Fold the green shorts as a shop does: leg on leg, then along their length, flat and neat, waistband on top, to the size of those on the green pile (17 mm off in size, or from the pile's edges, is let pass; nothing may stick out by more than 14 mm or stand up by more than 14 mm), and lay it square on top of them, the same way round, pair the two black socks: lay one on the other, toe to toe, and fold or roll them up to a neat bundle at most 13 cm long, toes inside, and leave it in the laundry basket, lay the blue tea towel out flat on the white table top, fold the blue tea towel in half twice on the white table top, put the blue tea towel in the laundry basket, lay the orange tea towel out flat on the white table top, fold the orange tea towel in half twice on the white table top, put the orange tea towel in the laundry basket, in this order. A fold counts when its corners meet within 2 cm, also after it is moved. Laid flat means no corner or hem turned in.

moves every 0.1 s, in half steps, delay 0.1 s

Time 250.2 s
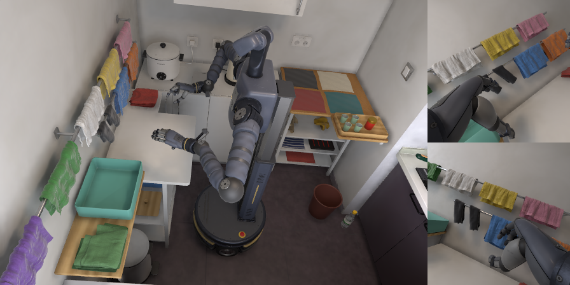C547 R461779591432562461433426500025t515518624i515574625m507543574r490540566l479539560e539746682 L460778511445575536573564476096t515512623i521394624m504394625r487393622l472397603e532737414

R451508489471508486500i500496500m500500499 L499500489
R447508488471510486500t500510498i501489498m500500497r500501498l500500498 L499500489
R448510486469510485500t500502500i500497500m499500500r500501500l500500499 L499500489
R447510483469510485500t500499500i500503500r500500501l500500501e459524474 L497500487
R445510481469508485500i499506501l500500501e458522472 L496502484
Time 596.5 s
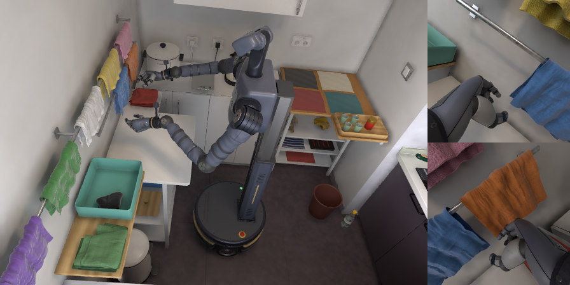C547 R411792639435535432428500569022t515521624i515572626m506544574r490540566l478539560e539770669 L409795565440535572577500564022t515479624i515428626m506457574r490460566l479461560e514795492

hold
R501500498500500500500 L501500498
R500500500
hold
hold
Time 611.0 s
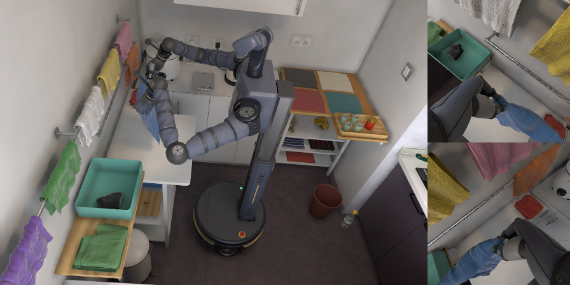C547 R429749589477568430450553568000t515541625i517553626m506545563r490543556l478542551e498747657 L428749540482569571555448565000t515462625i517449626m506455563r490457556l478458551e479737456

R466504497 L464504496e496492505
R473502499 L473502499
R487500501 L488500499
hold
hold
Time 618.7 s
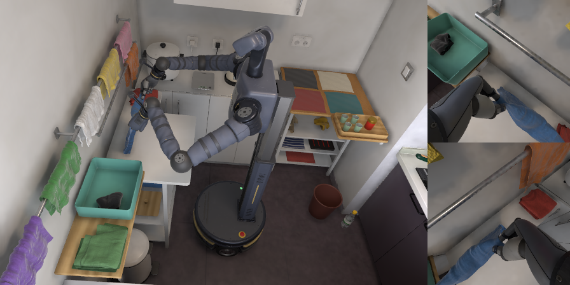C547 R423777587477569431450552569000t515541625i517553626m506545563r490543556l478542551e502758655 L421777539482568571555447565000t515462625i517449626m506455563r490457556l478458551e484750454

R536534497 L535534499
R538534498 L538534498
R538534498e526508518 L538532498
R538532498 L538532498
R537532500 L538532498e513508489
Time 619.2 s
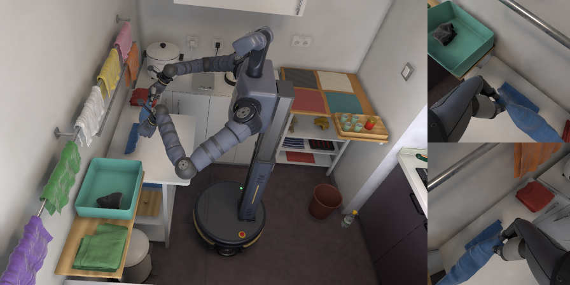C547 R432787587477568431450553569000t515541625i517553626m506545563r490543556l478542551e510762659 L431787538482569571555447565000t515462625i517449626m506455563r490457556l478458551e489755451

R538532498 L538534498
R538532498 L538532498
R538532498 L538532498
R540532499 L538532498
R538532498 L540532499
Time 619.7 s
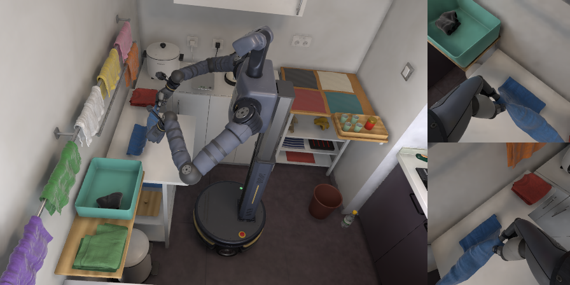C547 R442795587477569431450552569000t515541625i517553626m506545563r490543556l478542551e517765663 L441795538482568571555447565000t515462625i517449626m506455563r490457556l478458551e494759447

R538534498 L540532499
R538532498 L538532498
R538532498 L538532498
R537532500 L535532499
R537534500 L537534500e516512494
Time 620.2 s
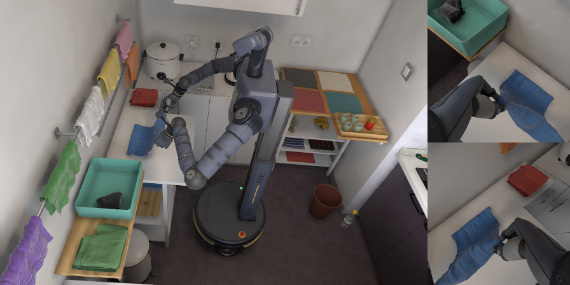C547 R453804586477568431450552569000t515541625i517553626m506545563r490543556l478542551e525768665 L451804537482568571555447565000t515462625i517449626m506455563r490457556l478458551e500764445

R538534498 L538534498
R538534498 L536532497
R536532497 L538534498
R535532499e523500508 L538534498
R538534498 L538534498
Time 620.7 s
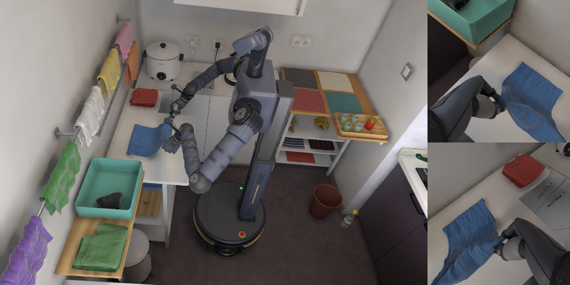C547 R463813586477569431450553569000t515541625i517553626m506545563r490543556l478542551e533770667 L461813537482569571555447565000t515462625i517449626m506455563r490457556l478458551e505768443

R538534498 L536532497
R538534498 L538532498
R537532500 L538532498
R540532499 L537532500e537528502
R540530499 L539532500e547536503
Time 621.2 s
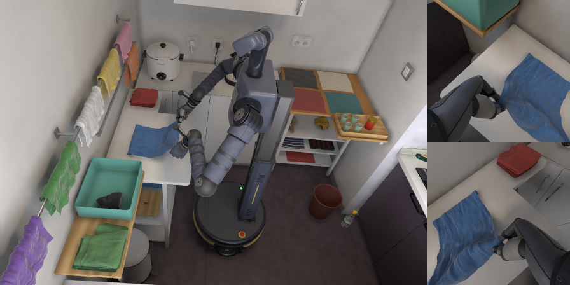C547 R473822586477569431450553569000t515541625i517553626m506545563r490543556l478542551e540772669 L471822537483569571555447565000t515462625i517449626m506455563r490457556l478458551e511772442

R540530499 L540530499e549534501
R538530498 L540528497e544524500
R538528498 L540528499e543522502
R538528498 L538530498e545522502
R538526498 L536528497
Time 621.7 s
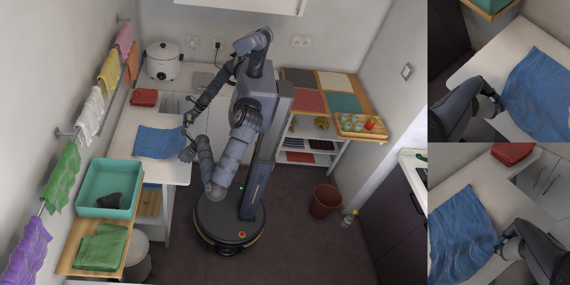C547 R483830585477569431450553569000t515541625i517553626m506545563r490543556l478542551e547773669 L482830537483569571555447565000t515462625i517449626m506455563r490457556l478458551e523780442

R531520500 L530520498
R521514500 L521514500
R511508499 L511508499
hold
hold
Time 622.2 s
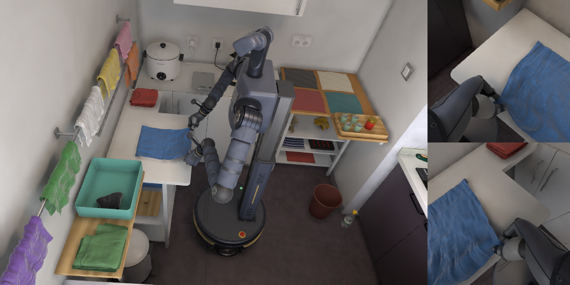C547 R490835585477568431450552569000t515541625i517553626m506545563r490543556l478542551e552773669 L488835536483568571555447565000t515462625i517449626m506455563r490457556l478458551e530783442

hold
hold
R521500500 L523498500e525508501
R544500498 L546498498500498500500e548514501
R559500498 L559498498e550512499
R555498496 L555500496e546508498
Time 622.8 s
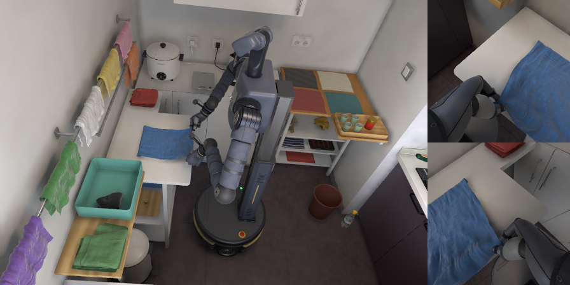C547 R493835585477569431450553569000t515541625i517553626m506545563r490543556l478542551e554773670 L491835536483569571555447565000t515462625i517449626m506455563r490457556l478458551e535784442

R532500498 L532500498e531504500
L508500500
R500502500
hold
hold
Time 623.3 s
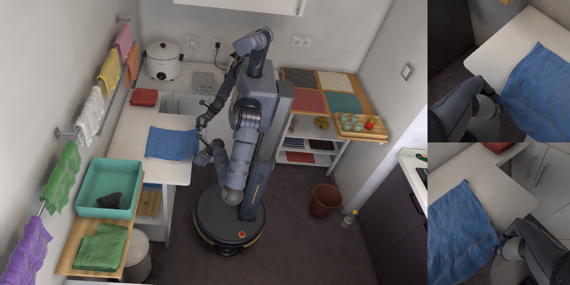C547 R502835585477569431450552569000t515541625i517553626m506545563r490543556l478542551e558772671 L500835536482569571554447565000t515462625i517449626m506455563r490457556l478458551e541785442

hold
hold
hold
R489488501 L492488500
R481474501 L484474500
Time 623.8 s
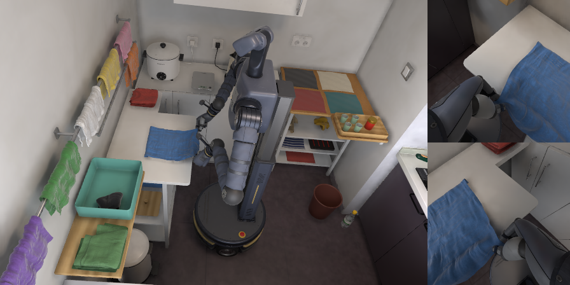C547 R502835585477569431450553569000t515541625i517553626m506545563r490543556l478542551e558772671 L500835536482568571554447565000t515462625i517449626m506455563r490457556l478458551e541785442

R473458501 L473460501
R464446503e467488507 L465450501498500499500
R458440503 L458440501
R456438502 L456436502e457492507
R456436502 L456436502e452490508
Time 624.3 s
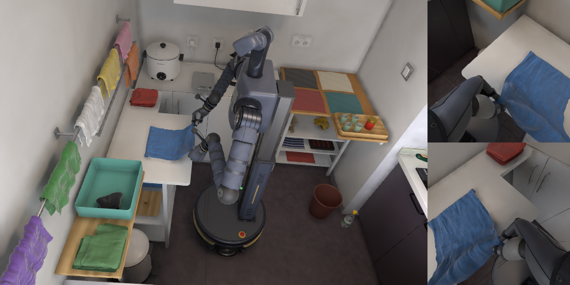C547 R494823585477569431450552569000t515541625i517553626m506545563r490543556l478542551e552769672 L492823536482569570554448566000t515462625i517449626m506455563r490457556l478458551e535785442

R458436503 L456436502
R458436501 L458436503
R456434500 L456436502
R456436502 L456436500
R456436502 L456436500e448484515
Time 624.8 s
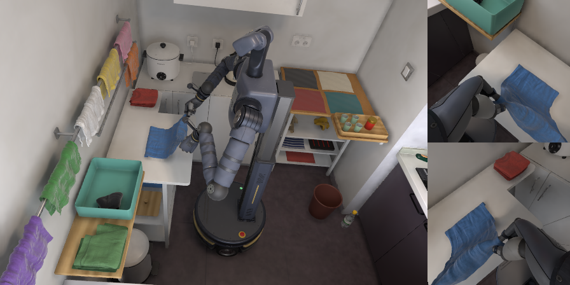C547 R482806586477569431450552569000t515541625i517553626m506545563r490543556l478542551e542767672 L481806536482569570554448566000t515462625i517449626m506455563r490457556l478458551e523783446

R456436500 L456436500e446480516
R456436502 L456436502e447482519
R456436502 L458436503500502500500e451482520
R456436502 L458436503e451478520
R458436503 L456436500e450476522
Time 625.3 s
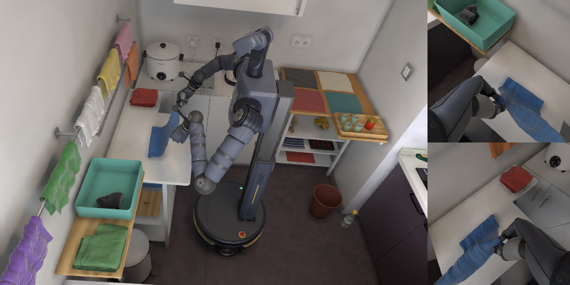C547 R471789586477569431450553569000t515541625i517553626m506545563r490543556l478542551e530764670 L469789537482569570554447565000t515462625i517449626m506455563r490457556l478458551e509778450

R456436502 L456436500e452474522
R456436502 L456436502e450464517
R456436502 L456436502e445444504
R458436503 L456436500e446428493
R458436501 L458436501e451420489
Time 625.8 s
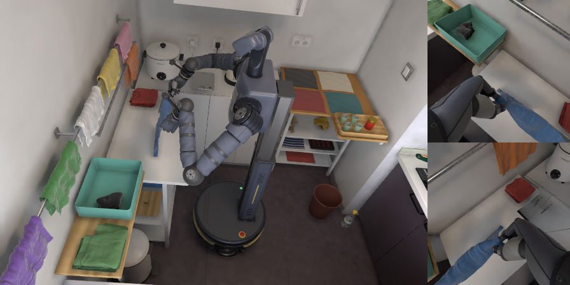C547 R459772587477569431450553569000t515541625i517553626m506545563r490543556l478542551e517760667 L457772537483569570555448565000t515462625i517449626m506455563r490457556l478458551e495768455

R458438501 L460438501e458426493
R462442502 L463444500e466434495
R468454502 L469454500e477444494
R477466500 L477466500e484460498
R490482499 L489482501e493484502
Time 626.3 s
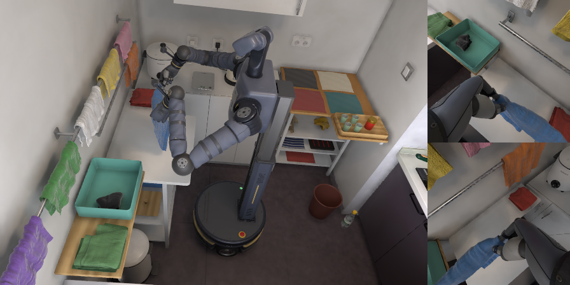C547 R448756587478569431450553569000t515541625i517553626m506545563r490543556l478542551e506753662 L447757537483569570555448565000t515462625i517449626m506455563r490457556l478458551e485750453

hold
hold
hold
R500500500501500498500
hold
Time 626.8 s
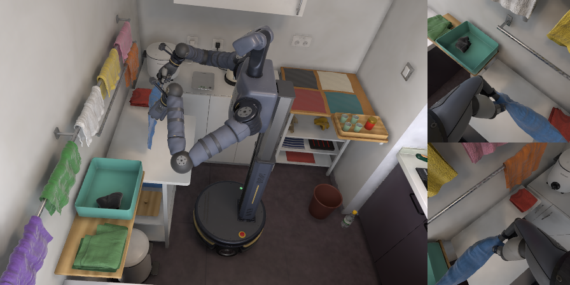C547 R447754587477569431450553569000t515541625i517553626m506545563r490543556l478542551e504752661 L445754537483569570555448565000t515462625i517449626m506455563r490457556l478458551e484748453

hold
L500498500
L500498500
hold
hold
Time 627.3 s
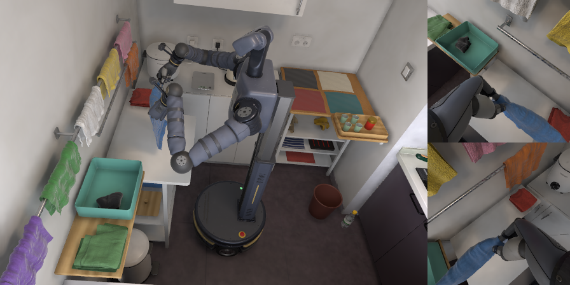C547 R447754587478569431450553569000t515541625i517553626m506545563r490543556l478542551e504752661 L445754537482569570555447565000t515462625i517449626m506455563r490457556l478458551e484748453

hold
hold
hold
hold
hold
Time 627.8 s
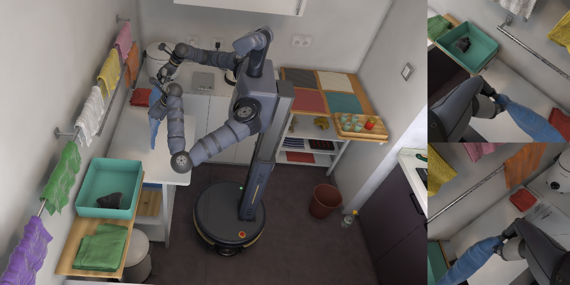C547 R447754587478569431450553569000t515541625i517553626m506545563r490543556l478542551e504752661 L445754537483569570555447565000t515462625i517449626m506455563r490457556l478458551e484748453

hold
hold
hold
hold
hold
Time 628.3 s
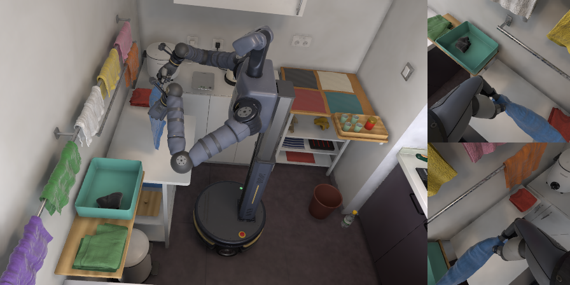C547 R447754587478569431450553569000t515541625i517553626m506545563r490543556l478542551e504752661 L445754537483569570555447565000t515462625i517449626m506455563r490457556l478458551e484748453

hold
hold
hold
hold
hold
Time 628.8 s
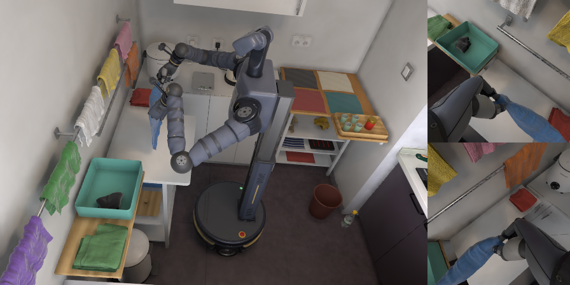C547 R447754587478569431450553569000t515541625i517553626m506545563r490543556l478542551e504752661 L445754537483569570555447565000t515462625i517449626m506455563r490457556l478458551e484748453

R512502501e507492512 L513504499
R569520498e535484539 L569520496e514512485
R607538496e554496546 L607538494e521504468
R513540499e522510512 L513540499e513498477
R374538505e469514469 L374538507e495498505
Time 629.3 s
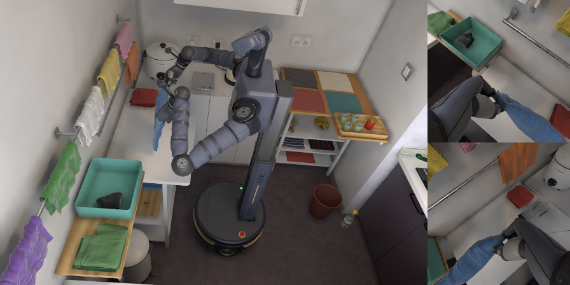C547 R458759587478569431450553569000t515541625i517553626m506545563r490543556l478542551e510750667 L457759537482569570555447565000t515462625i517449626m506455563r490457556l478458551e487749450

R293520507e432500440 L293520507e473488536
R288470508e412468428 L287470506e454460556
R329422509 L329422505e447438564
R468434504 L466432501e477462523
R611476495 L609476495e517506467
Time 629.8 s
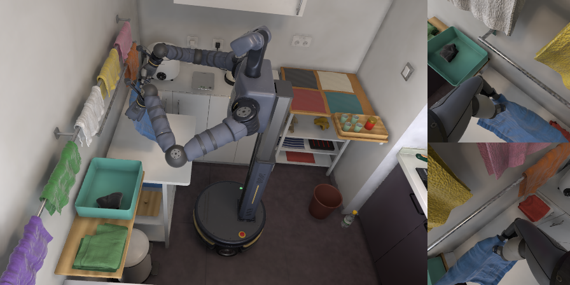C547 R416756588479569431451554568000t515541625i517553626m506545563r490543556l478542551e494746653 L415756538484569570554447565000t515462625i517449626m506455563r490457556l478458551e479741459

R685504493 L685506491e538532444
R672546493e577548552 L672546492e543554456
R586654497 L586652497e562592463
R513754497 L513754499e584618467
R552764498 L553766496e603612464
